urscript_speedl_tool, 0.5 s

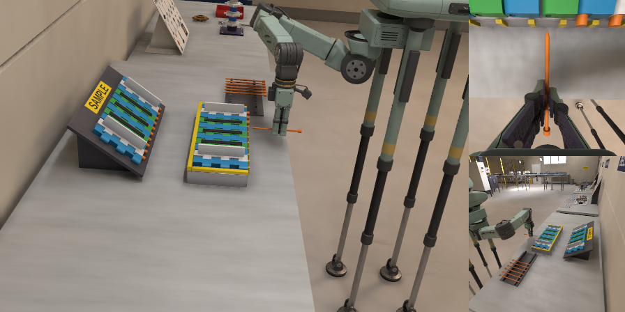R 194 720 1558, 0 100 -1, 1 1 100, 4. Base. Camera 769, 3 47 88, 100 -7 0

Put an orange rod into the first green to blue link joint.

speedl(in_tool([0.023, 0.002, 0.000, 0.00, 0.00, 0.02]), a=5)
rq_move(255)
set_base([0.000, 0.000, 0.000])
